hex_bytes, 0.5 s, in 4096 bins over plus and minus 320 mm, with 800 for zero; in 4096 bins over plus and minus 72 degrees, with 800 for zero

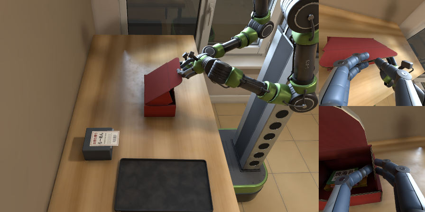R 63 817 1046, -96 28 3, 3 0 100, 1, tips 0 -5 140, 12 12 145, -12 13 146. L 129 716 939, -66 61 44, 30 -32 90, 13, tips 0 16 145, 12 -15 146, -12 -14 147. Base. Camera 928, 2 72 70, 100 -3 0

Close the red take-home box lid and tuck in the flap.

81C92074174B732853D308007A881D8008308098008298027F17FF803800800800E58800800800800800800800800800800800800
